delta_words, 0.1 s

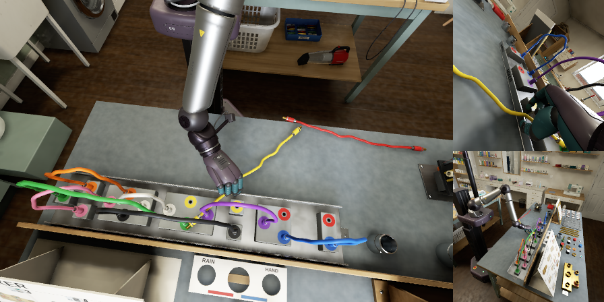R 15 604 154, 4 93 -35, 67 -29 -69, 13, tips 15 28 124, 15 68 126, 6 44 74, -10 40 66, -21 39 60. Base. Camera 1506, 1 91 42, 100 -1 0

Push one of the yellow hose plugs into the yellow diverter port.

R down 3t500500500i500500500m500500500r500500499l500500500 B500500500
